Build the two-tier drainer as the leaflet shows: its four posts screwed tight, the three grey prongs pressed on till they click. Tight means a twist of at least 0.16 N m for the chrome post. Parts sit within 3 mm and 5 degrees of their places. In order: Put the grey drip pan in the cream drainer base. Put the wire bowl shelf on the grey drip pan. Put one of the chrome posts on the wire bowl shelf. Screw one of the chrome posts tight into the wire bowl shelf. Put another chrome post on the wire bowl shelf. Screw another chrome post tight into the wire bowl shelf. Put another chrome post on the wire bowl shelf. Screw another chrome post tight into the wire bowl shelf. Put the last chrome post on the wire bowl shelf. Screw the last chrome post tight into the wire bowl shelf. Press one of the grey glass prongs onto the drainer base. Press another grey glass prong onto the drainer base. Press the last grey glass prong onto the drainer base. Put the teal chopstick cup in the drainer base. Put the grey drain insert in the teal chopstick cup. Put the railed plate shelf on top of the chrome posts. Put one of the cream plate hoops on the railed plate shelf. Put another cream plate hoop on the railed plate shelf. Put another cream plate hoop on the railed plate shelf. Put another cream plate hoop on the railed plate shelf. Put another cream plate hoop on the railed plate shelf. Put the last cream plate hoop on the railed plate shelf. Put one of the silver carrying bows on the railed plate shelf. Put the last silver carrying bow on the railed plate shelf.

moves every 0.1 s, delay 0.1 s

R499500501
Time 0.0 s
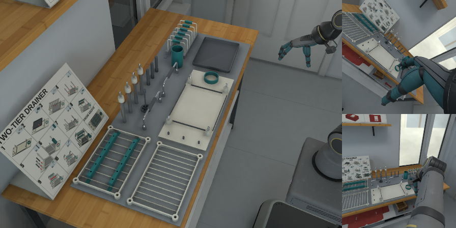C548 R609702496500600500411500545081t513490603i520589604m505590605e667678420

hold
Ri501500500
Rm501500500
Ri502500500m502500500
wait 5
B504499501
B515498504
B530497508
B544495512
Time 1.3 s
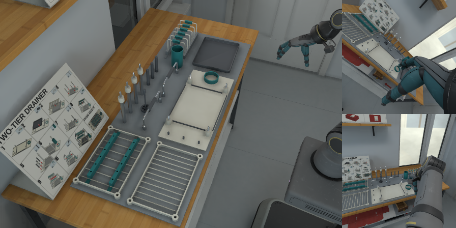C548 R606702497500600500410499544081t513490603i520589604m505590605e665678422

B554494515
B560493517
B562493518
B559493517
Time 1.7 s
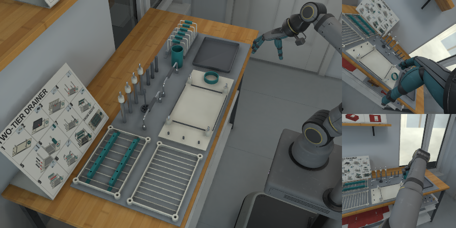C548 R583702507500600500409500540081t513490603i520589604m505590605e648678433

B553494515
B542495512
B529497508
B514499504
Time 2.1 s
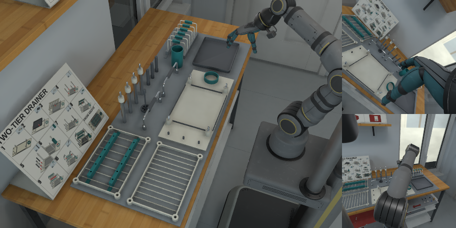C548 R564702515500600500407500537081t513490603i520589604m505590605e630678444

hold
hold
hold
hold
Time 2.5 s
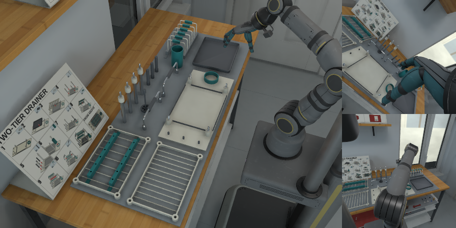C548 R562702515500600500407500536081t513490603i520589604m505590605e627678446

hold
R499496501e500496500
R499488501e500488500
R499478501e500479500
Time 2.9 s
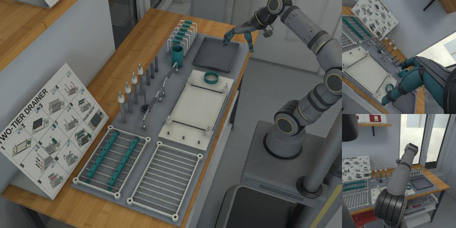C548 R561702515500600500407500536081t513490603i520589604m505590605e627678446

R499469501e499473501
R500465501e499470501
R500466501e499470501
R500469501e500470500
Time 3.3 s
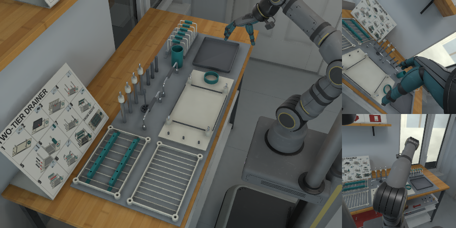C548 R561693516500600500407500536081t513490603i520589604m505590605e627671446

R499476501e501471499
R499485501e501479499
hold
hold
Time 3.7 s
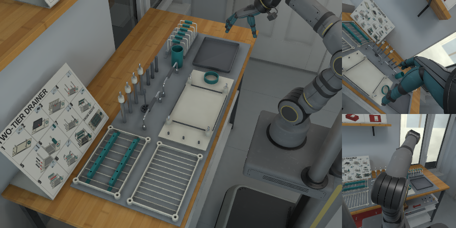C548 R561686516500600500407500536081t513490603i520589604m505590605e627662446

hold
hold
R497509509500506500500t500503501i500494501m500497500
R495520518500512500500t500508501i500489501m500491500
R493533528500518500500t500511501i500486501m500488500
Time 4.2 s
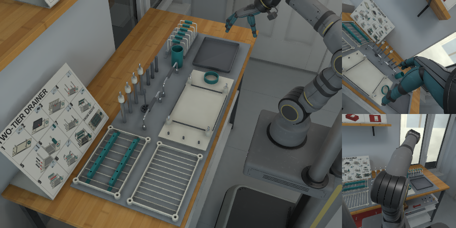C548 R561686516500600500407500537081t513490603i520587605m505589605e627661446

R492542534500523500500t500512500i500488500m500488500
R491547538500525500500t500511500i500489500m500488500
R491549540500527500500t500511500i500489500m500488500
R491549540500527500500t500513500i500489500m500488500
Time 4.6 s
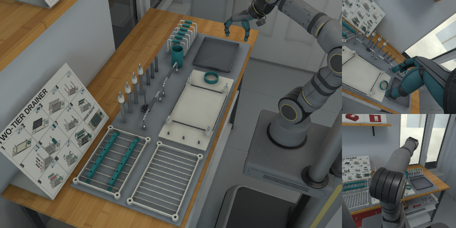C548 R559697525500600500417500556056t513504605i520571606m505574605e623660447

R491550541501528500500t500512500i500488500m500488500
R491550541501528500500t500510500i500494500m500489500
R491550541501528500500t500508500i500495500m500495500
R490550541501527500500t500503500m500496500
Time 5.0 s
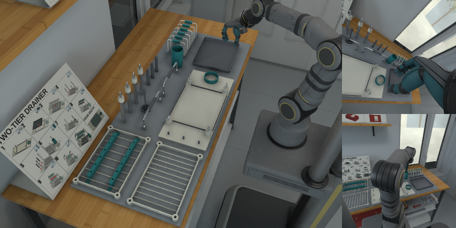C548 R557710535500600499433501574031t513516605i520558606m505561605e616658452

R490550541501527500500t500500499m500499500
R490550540501527501500t500505499i500497499m500496499
R490550540501527501500t500502500i500500499m500499500
R490550540501527501500i500501500
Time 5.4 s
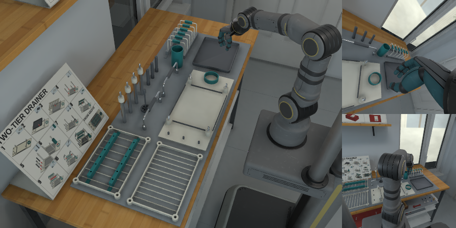C548 R554726549501600499460501592021t513522604i520555605m505556605e607657463

R490549541501528501500
R490550541501528500500
R490550541501528500500
R490550541501528500500
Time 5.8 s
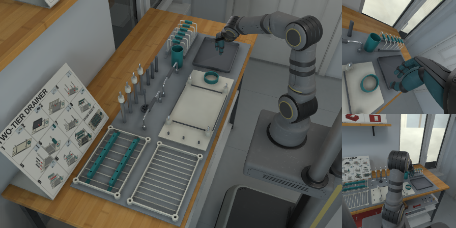C548 R551741561500600499488501599020t513523604i520556605m505555605e598660478

R490549541501527500500
R491548539502526500500
R492546535502524500500
R494542528502519500500
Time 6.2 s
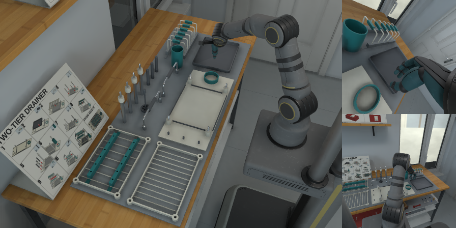C548 R548756573500600499516501599020t513523604i520556605m505555605e586669492

R496538520501513500500
R498533512501508500500
R499528506
R500519503
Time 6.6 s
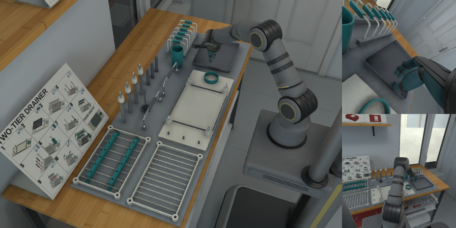C548 R547768580500600500532500595020t513523604i520556605m505555605e578679500

hold
hold
hold
hold
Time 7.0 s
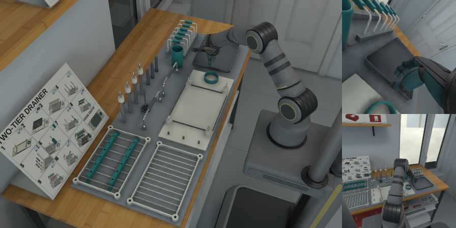C548 R547773581500600500534500594020t513523604i520556605m505555605e576681501

R499509499
R499517499500501499500
R499523499
R500522499
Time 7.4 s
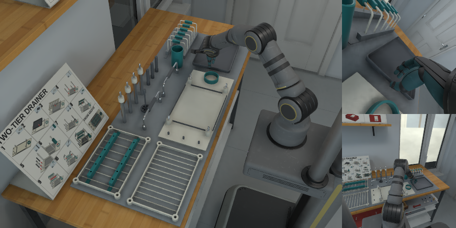C548 R547776581500600500534500594020t513523604i520556605m505555605e575682501

R500517499
hold
hold
Rt500503500i500497500m500497500
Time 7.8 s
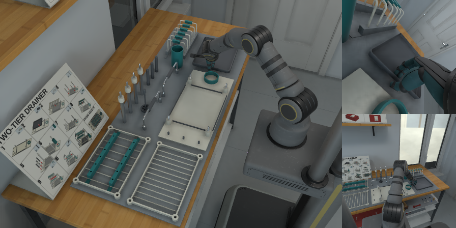C548 R547781580501600500535500594020t513523604i520556605m505555605e573686503

Rt500505500i500495500m500495500
Rt500505500i500494500m500495500
Rt500505500i500494500m500495500
Rt500505500i500494500m500495500
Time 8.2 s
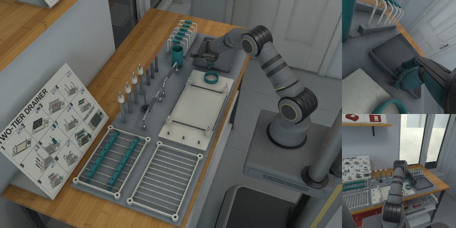C548 R547781580501600500535499594012t513527605i520552606m505551605e573686503

Rt500505500i500493500m500494500
Rt500505500i500493500m500494500
Rt500505500i500494499m500499499
Rt500502500i499496499m500498499
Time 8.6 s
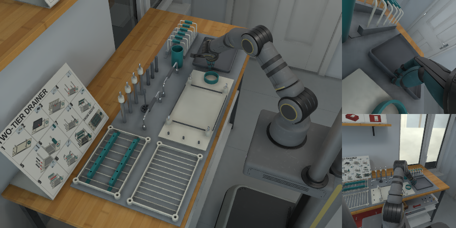C548 R547781581501600501535499594000t513532605i521545607m505546606e573686503

Rt501508496i498494497m500495497
Rt502516493i497491496m499491496
Rt502520490i497489495m499489494
Rm499491496
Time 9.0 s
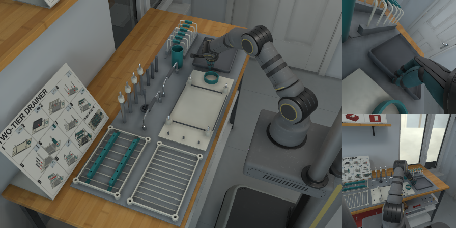C548 R547781581501600500535499594000t513533604i520543606m505544605e573686503

Rm499492496
Ri497492496
R499497500
R499485499499499500500
R500469498
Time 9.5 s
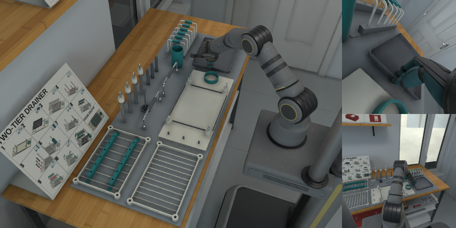C548 R547781580501600500535500594000t512533604i519542606m506543605e573686503

R500453497499499501500
R499443496497499501500e524472490
R499438495494499503500
R499437495490500504500
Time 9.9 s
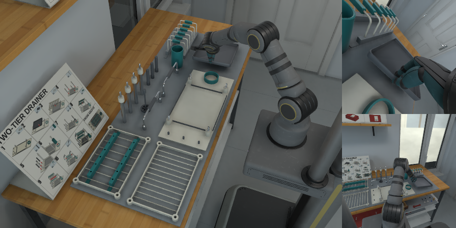C548 R546768579500600498534501594000t512533604i519543606m506543605e577680500

R498438494485500505500
R497439492482500506500
R495442489480499507500
R495445488480499508500
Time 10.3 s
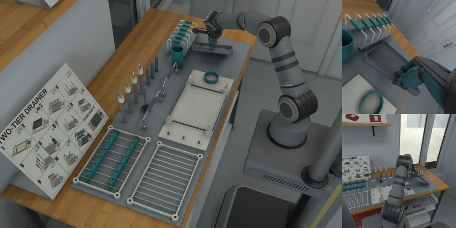C548 R546750577495599484534517593000t511533604i519543606m506544606e585674499

R495446488482499507500t505520491i499491496
R496445490486500506500
R496443492491501504500i498491496m498490494
R496443491495502502500
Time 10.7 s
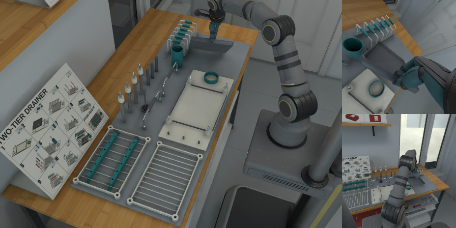C548 R544733573488594467532535588000t511533604i521543606m506545606e588673500

R491451481498506501500
R484462468499510500500t507520492i498492496
R476475452500515500500
R471485441500519500500
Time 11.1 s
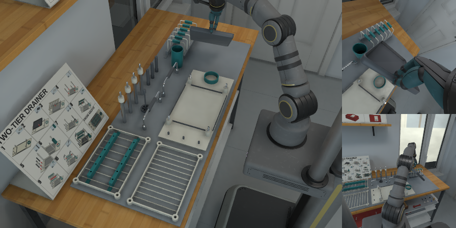C548 R542720569485592465535538585000t511533604i520543606m505545606e588672498

R468491434500521499500
R467494431500522499500
R467495430500522499500
R467495430500522500500
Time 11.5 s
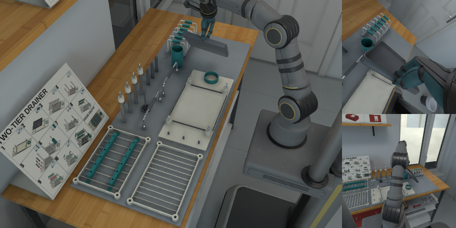C548 R531716548478592469554538575000t511532604i520543606m505545606e587666488

R468497431500522500500e497494480
R469500434500520500500
R474507443500517499500
R478514452500512499500
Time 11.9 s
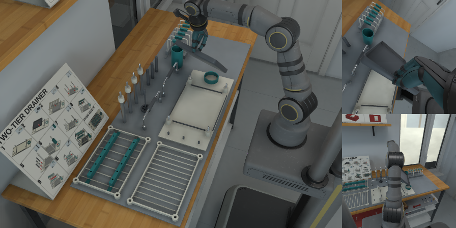C548 R523716529472592474568538563000t511532604i520543606m505545606e586664481

R483523462500508499500
R487529470500505500500
R491529477
R494525483
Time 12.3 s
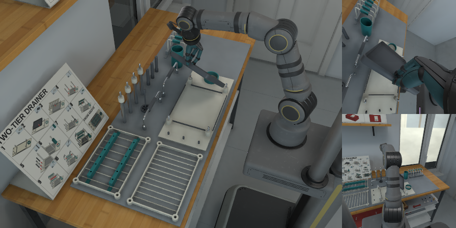C548 R516723515470593477575538555000t511532604i520543606m505545606e584664478

R496516490t507521491
R498509495
hold
hold
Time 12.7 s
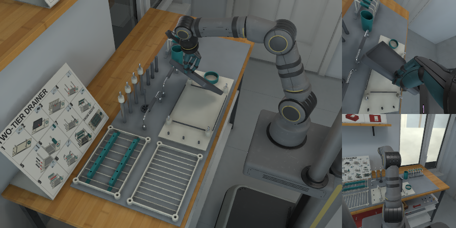C548 R515728512469592477575538554000t512533604i520543606m505545606e583664477

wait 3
R501499495
R502499489
R503499485
R503499485
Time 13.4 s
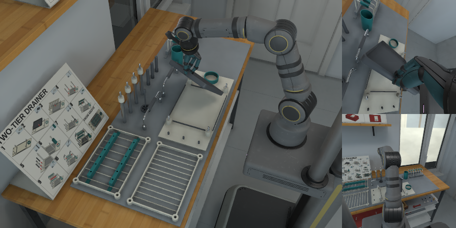C548 R515728511469592477575538554000t512533604i520543606m505545606e584663477

R502499489
hold
R501499498500500499500
hold
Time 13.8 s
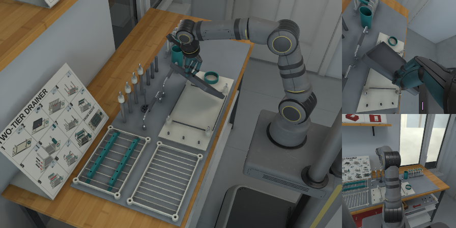C548 R516728507469592477575538554000t512533604i520543606m505545606e585663475

Rt508521491i497491496
hold
R500499500
hold
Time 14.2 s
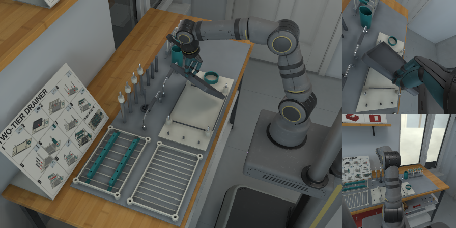C548 R516728506470592477575538554000t512533604i520543606m505545606e585663475

hold
R491502498499503499500
R482505495498507498500
R473508493497510497500
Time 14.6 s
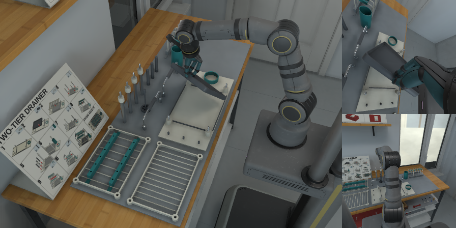C548 R515728506470592477575538554000t513533604i520543606m505544606e585663475

R470510492497511497500
R472513492497510497500
R476517493498509498500
R481520493500506497500
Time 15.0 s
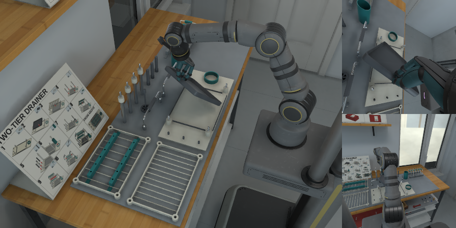C548 R507731504470593477582537544000t513533604i520543606m505544606e576668479

R485522492503503495500
R487521489505501492500
R487519487508499490500
R489518483508496490500
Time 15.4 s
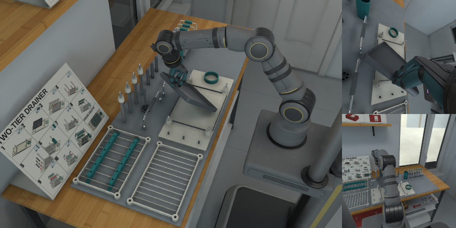C548 R502738501473594480585533541000t513533604i520543606m505544606e569673480

R493517480508493490500
R498517476507489492500
R501517475506487493500
R503515477506487494500
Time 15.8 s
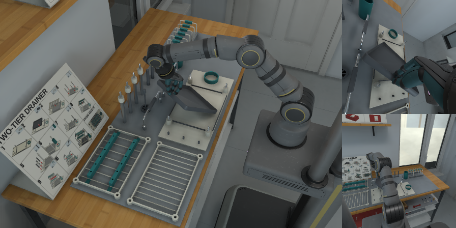C548 R499743496484598486585521547000t513533604i520543606m505544606e562678477

R503513480505488495500
R502508487
hold
R501501497
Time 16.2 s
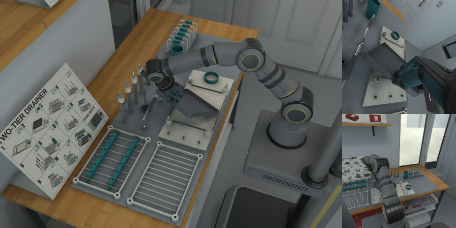C548 R500748489490599490580514559000t513533604i520544606m505544606e561678473

R501500499
hold
hold
R505503499501495499500
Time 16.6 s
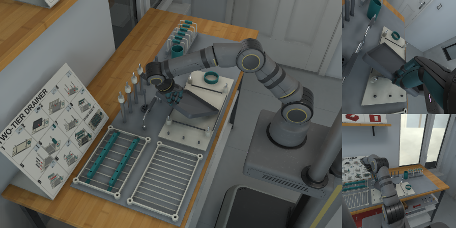C548 R500748489491599490579513560000t513533604i520544606m505544606e561678473

R510507497502491498500
R515511494504487497500e510489498
R519513493505485497500e512488497
R521514494505483497500
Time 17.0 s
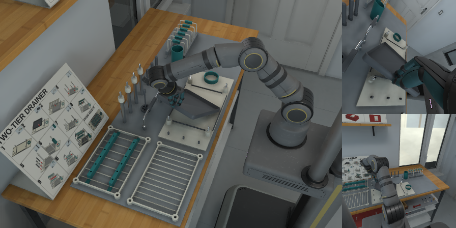C548 R503750488493599491575511566000t513533604i520543606m505544606e563676472

R522514495505483497500
R525514500505483497500
R527515504504483497500
R528516508504484497500
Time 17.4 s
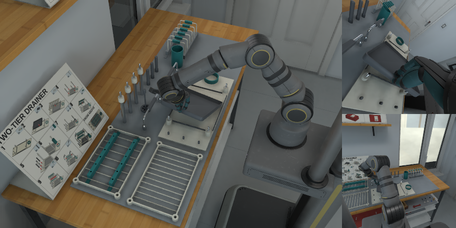C548 R509755486497600495562506578000t513533604i520543606m505544606e567672471

R527518510503485498500
R521523509503489498500
R515529508502492499500
R508534505501494499500
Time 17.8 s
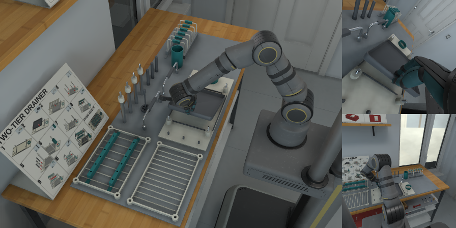C548 R517760489500600498549502587000t513533604i520543606m505544606e571669470

R504536504
R502533502500496500500t505520491i498491496
R501528502
R501523501
